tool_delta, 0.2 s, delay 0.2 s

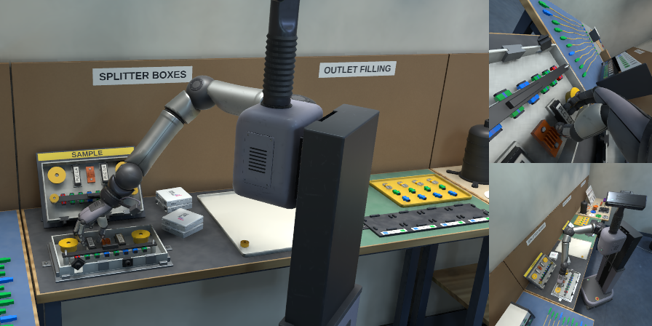R -354 827 1532, -5 100 8, -91 -1 -41, 25, tips 13 21 104, 20 58 105, 5 58 106, -8 34 55. Base. Camera 857, 2 36 93, 100 -6 0

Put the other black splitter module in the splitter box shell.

R509455438500500470515t500493500i500506500m500511500r500500500 B500500500
